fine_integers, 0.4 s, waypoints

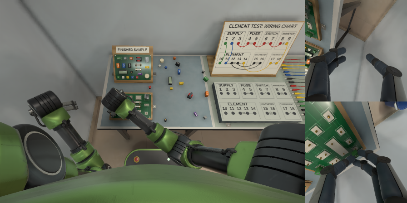R 372 214 14, -10 40 -91, -87 40 28, 0, tips 0 -11 144, 12 12 147, -12 -2 142. L 355 420 89, 42 -3 -91, -33 93 -18, 48, tips 0 33 145, 12 -32 147, -12 -32 147. Base. Head 0 65. Camera 92 2 741, 42 0 -91, 0 -100 0
37232,21357,1430,-15310,25263,6159,0,0,-1072,14357,1151,1178,14679,-1152,-241,14193,35451,41968,8920,-5101,26727,-1487,4774,0,3288,14517,1151,-3196,14656,-1152,-3196,14656,0,0,0,-16,11349

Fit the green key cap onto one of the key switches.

36633,21958,1030,-15442,25171,6250,0,0,-872,14357,1151,-22,14179,-1151,159,14393,35462,41924,8938,-5196,26735,-1539,4773,0,3242,14476,1151,-3186,14577,-1152,-3186,14577,9,31,1,-12,11348
